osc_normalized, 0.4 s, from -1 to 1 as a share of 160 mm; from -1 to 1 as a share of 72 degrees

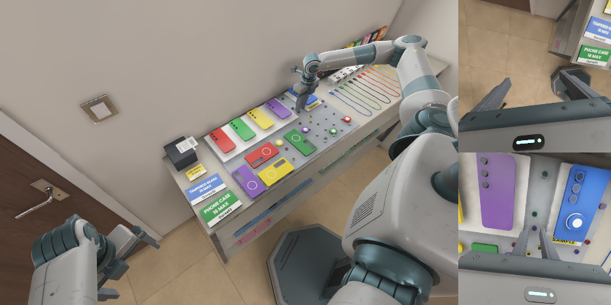R 503 -506 40, 0 1 -100, -34 -94 -1, 27. L 541 481 253, 0 0 -100, 0 -100 0, 128. Base. Camera 270 375 866, 38 -43 -82, -81 -59 -6

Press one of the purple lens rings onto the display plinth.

[0.000, 0.004, -0.092, -0.006, -0.003, -0.006, 0.58, 0.000, 0.000, 0.000, 0.000, 0.000, 0.000, -1.00, 0.000, 0.000, 0.000]
